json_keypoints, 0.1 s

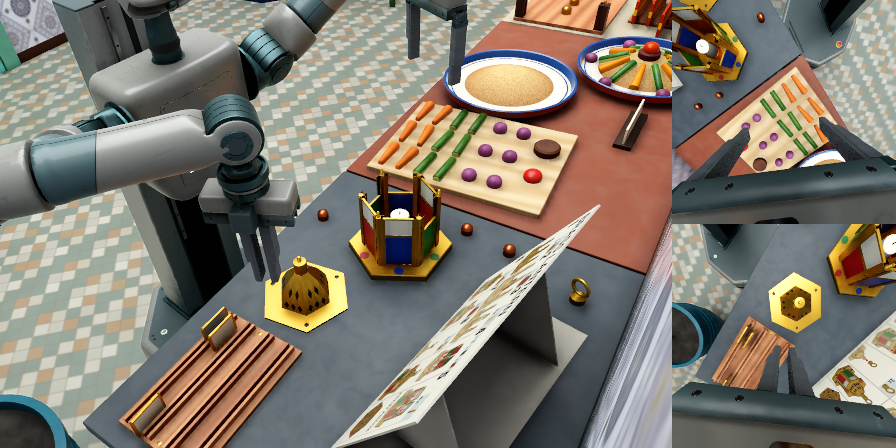R 561 -225 159, 0 1 -100, 84 54 1, 14. L 481 339 241, 0 0 -100, -94 34 0, 128. Base. Camera 1076 -572 794, -53 52 -67, 75 66 -8
{"right": {"points": [560.6, -225.4, 279.5, 546.8, -233.7, 159.3, 575.3, -215.6, 159.6]}, "left": {"points": [482.0, 339.1, 361.3, 411.9, 364.5, 241.6, 551.1, 314.2, 240.9]}, "base": [0.0, 0.0, 0.000]}

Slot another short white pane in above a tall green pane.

{"right": {"points": [549.2, -295.9, 264.7, 534.4, -302.5, 144.6, 564.8, -287.8, 144.8]}, "left": {"points": [481.9, 338.9, 361.6, 411.9, 364.4, 242.0, 551.0, 314.1, 241.3]}, "base": [-0.1, 0.1, 0.000]}
